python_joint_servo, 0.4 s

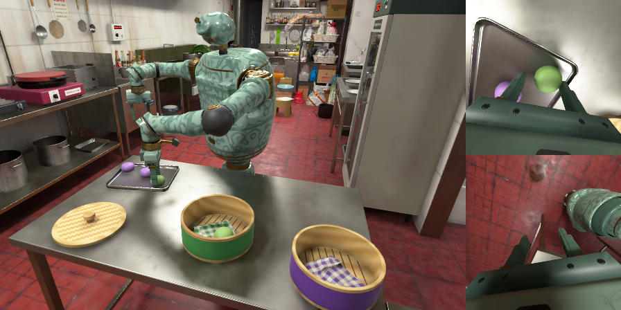R joints 87 72 -75 130 127 -116 21, 386 -302 144, 0 0 -100, -96 26 0, 60. L joints 91 33 -99 101 108 -94 70, 480 135 32, -1 0 -100, 45 89 0, 68. Torso joints 275. Base. Camera 762 1062 554, -51 -75 -42, -83 56 1
right.servo_j([1.511, 1.250, -1.310, 2.266, 2.209, -2.018, 0.373])
right.gripper.move(0.060)
left.servo_j([1.586, 0.576, -1.722, 1.757, 1.888, -1.634, 1.228])
left.gripper.move(0.068)
torso.move(0.275)
base.move(0.000, 0.000, 0.000)

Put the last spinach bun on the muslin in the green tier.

left.servo_j([1.566, 0.547, -1.731, 1.756, 1.860, -1.618, 1.255])
